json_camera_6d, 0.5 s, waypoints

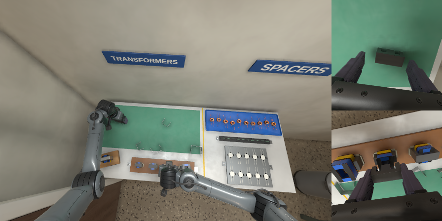R 16 315 780, 1 19 98, -100 -6 3, 56. L -302 60 913, 0 36 93, -97 -23 9, 87. Base. Head 0 69. Camera 1734, 0 -36 -93
{"right": {"position": [0.016, 0.315, 0.780], "rotation": [-0.067, 0.979, -0.191, -0.998, -0.063, 0.027], "gripper": 0.056}, "left": {"position": [-0.302, 0.060, 0.913], "rotation": [-0.247, 0.903, -0.352, -0.969, -0.229, 0.093], "gripper": 0.087}, "base": [0.000, 0.000, 0.000], "head": [0.001, 1.201]}

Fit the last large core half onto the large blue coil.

{"right": {"position": [0.016, 0.315, 0.780], "rotation": [-0.066, 0.979, -0.192, -0.998, -0.062, 0.027], "gripper": 0.050}, "left": {"position": [-0.309, 0.055, 0.917], "rotation": [-0.250, 0.902, -0.351, -0.968, -0.233, 0.089], "gripper": 0.087}, "base": [0.000, 0.000, 0.000], "head": [0.000, 1.201]}
